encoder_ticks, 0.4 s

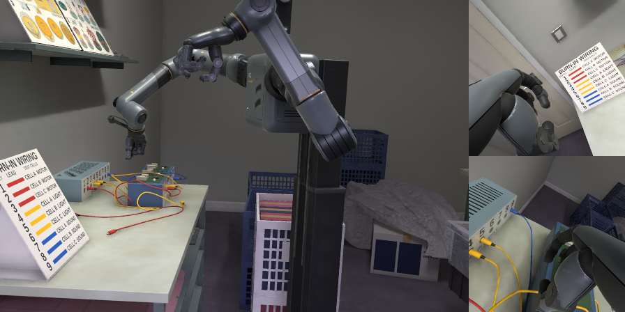R joints 89 70 -114 91 -105 80 -25, 520 -386 974, 17 -5 -98, -32 -95 -1, 14, tips 17 25 108, 26 67 109, 6 43 75, -13 40 67. L joints -7 57 56 136 81 -99 12, 392 439 1298, 20 -2 -98, -97 11 -20, 10, tips 18 -28 107, 26 -65 109, 6 -44 75, -13 -40 67. Torso joints 769. Base. Camera 550 1567 1307, -22 -96 -16, -98 22 4
3058,2842,746,3080,852,2962,1759,14,17,25,108,26,67,109,6,43,75,-13,40,67,1966,2694,2688,3597,2971,924,2189,10,18,-28,107,26,-65,109,6,-44,75,-13,-40,67,769,0,0,2048

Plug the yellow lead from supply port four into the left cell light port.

3072,2764,782,3184,874,3043,2028,14,17,24,108,26,66,109,6,44,75,-13,41,66,1966,2695,2687,3596,2970,925,2190,10,17,-28,107,25,-65,108,6,-44,74,-13,-40,66,769,0,0,2048
